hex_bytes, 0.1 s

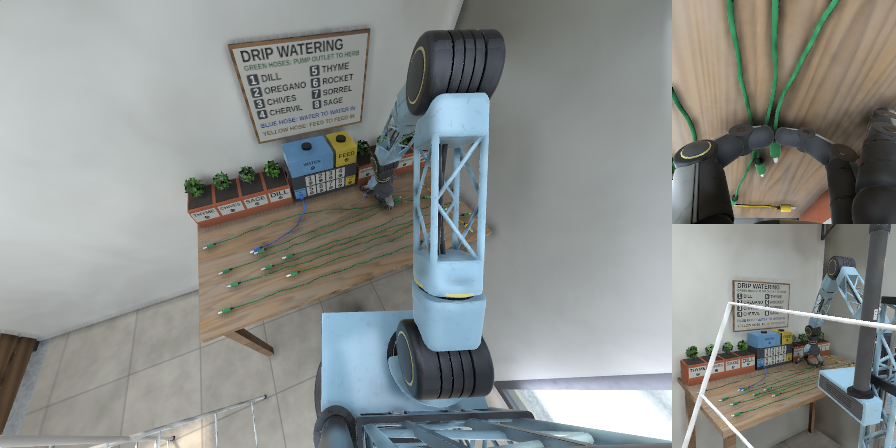R 213 800 722, 13 98 16, -54 -7 84, 0, tips 0 -24 156, 30 116 164, 0 -1 158, -30 120 161. Base. Head -2 54. Camera 1605, 0 81 59, 100 0 0

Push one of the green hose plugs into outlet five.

800800800800800800FFF8008008008007EB8128008008008007EA813800800800800800
